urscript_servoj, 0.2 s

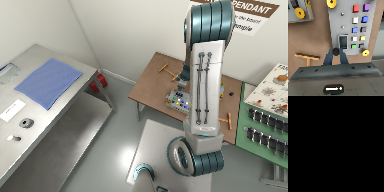R joints -30 40 -24 120 35 27 77, 484 79 92, 1 0 -100, -99 12 -1, 21. Torso joints 573. Base. Camera -16 172 785, 45 16 -88, 33 -94 0
servoj([-0.5257, 0.6941, -0.4108, 2.0950, 0.6071, 0.4634, 1.3384])
rq_move(207)
set_torso([0.573])
set_base([0.000, 0.000, 0.0000])

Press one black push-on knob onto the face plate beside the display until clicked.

servoj([-0.4283, 0.6557, -0.3866, 2.1823, 0.6126, 0.4063, 1.2344])
rq_move(255)
set_base([0.000, 0.000, 0.0001])
